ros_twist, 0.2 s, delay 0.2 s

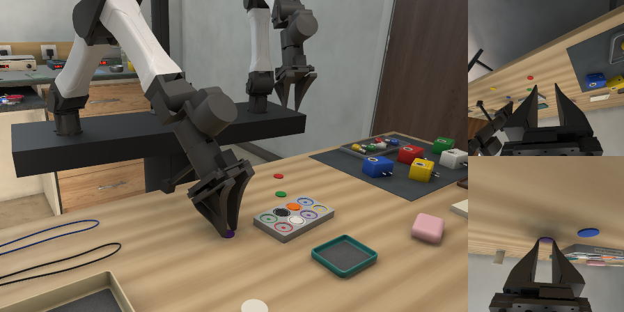R 593 -112 813, 64 23 -73, -34 94 0, 24. L 322 229 938, 43 -14 -89, 29 96 -1, 31. Camera 1075 -390 1168, -80 48 -36, 50 87 4

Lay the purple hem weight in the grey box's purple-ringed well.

right_twist: {linear: {x: 0.001, y: 0.023, z: 0.031}, angular: {x: -0.02, y: 0.02, z: 0.06}}
right_gripper: {position: 0.023}
left_twist: {linear: {x: 0.000, y: 0.000, z: 0.000}, angular: {x: 0.00, y: 0.00, z: 0.00}}
left_gripper: {position: 0.031}
